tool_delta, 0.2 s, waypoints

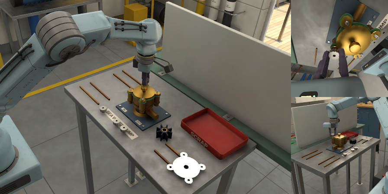R 23 599 890, 0 100 0, -29 0 -96, 25. Base. Camera 717, 3 60 80, 100 -4 0

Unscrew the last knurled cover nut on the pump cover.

R500500499500500486510
